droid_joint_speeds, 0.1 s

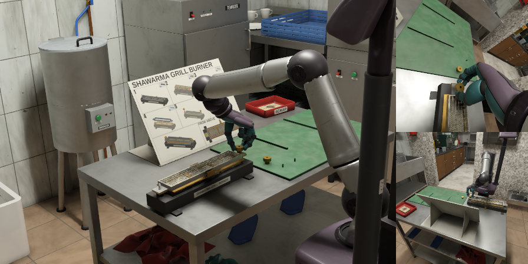R joints -12 29 2 77 -32 94 125, 538 3 91, 1 0 -100, -30 -95 -1, 18, tips 14 29 124, 24 61 125, 6 62 125, -10 43 56, -22 42 51. Torso joints 479. Base. Camera -673 1021 751, 76 -54 -36, -59 -80 -5

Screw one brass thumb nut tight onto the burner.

[-0.01, 0.11, -0.06, -0.16, 0.13, 0.20, 0.23, 0.96, -0.008, -0.066, 0.018, 0.007, 0.034, 0.012, 0.000, 0.027, 0.003, 0.000, 0.000, 0.000, 0.000, 0.000, 0.000, 0.000, 0.000, 0.000, 0.00]
